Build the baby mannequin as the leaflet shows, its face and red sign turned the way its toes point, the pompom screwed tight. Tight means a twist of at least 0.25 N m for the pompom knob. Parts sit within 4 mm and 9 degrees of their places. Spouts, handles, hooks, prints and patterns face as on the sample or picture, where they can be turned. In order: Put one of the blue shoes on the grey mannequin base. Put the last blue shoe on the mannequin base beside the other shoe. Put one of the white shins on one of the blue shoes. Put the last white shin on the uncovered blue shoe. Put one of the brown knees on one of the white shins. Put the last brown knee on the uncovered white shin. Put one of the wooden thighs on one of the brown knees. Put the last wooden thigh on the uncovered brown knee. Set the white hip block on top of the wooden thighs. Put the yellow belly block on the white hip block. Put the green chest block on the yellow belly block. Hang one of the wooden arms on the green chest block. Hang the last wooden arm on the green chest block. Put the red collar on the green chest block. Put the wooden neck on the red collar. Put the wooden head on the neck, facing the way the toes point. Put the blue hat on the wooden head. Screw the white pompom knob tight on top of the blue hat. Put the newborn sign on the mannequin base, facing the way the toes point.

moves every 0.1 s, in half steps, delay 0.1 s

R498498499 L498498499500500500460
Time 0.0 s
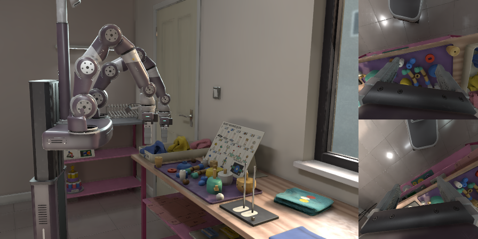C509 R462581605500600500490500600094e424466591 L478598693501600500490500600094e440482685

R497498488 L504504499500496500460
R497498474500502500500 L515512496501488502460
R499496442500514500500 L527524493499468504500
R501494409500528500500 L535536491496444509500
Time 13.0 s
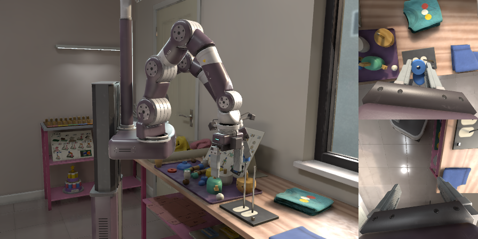C509 R537583500499600500578500563094e503470525 L571589582539592509523500403035e507492610

hold
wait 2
L499506502500498500500
L501516504501498502500
L501524504
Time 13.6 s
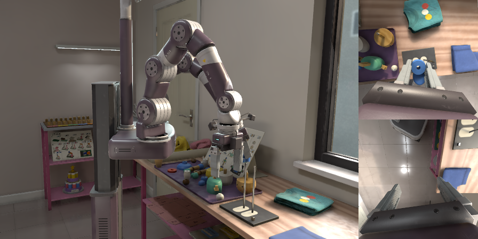C509 R536583500499600500578500563094e503470525 L571591582538592510524500403035e508493609

L501528504
L499544502
L497564503
L497584503
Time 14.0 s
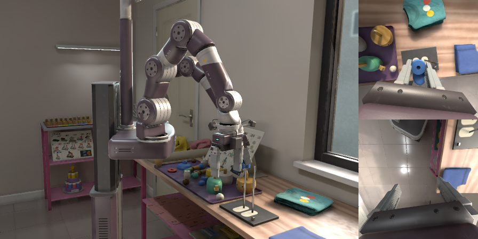C509 R536583500499600500578500563094e503470525 L571600582537592510524501403035e511499607

L499598502
L499604502
L499606502499500498500
L499602502
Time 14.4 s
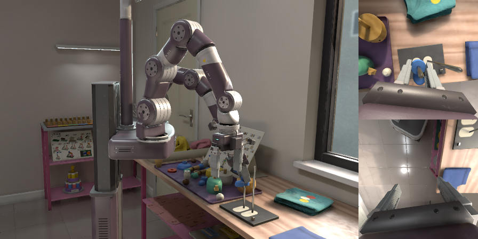C509 R536583500499600500578500563094e503470525 L572622582538592510524501403035e516515603

L499598502
L499580502
L499560502
L497542503
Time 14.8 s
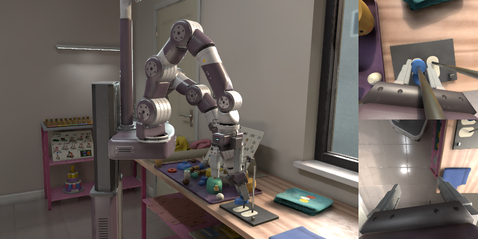C509 R537583500499600500578500563094e503470525 L572639582538592510524501403035e518530601

L497526503
L499512502
L499502502
hold
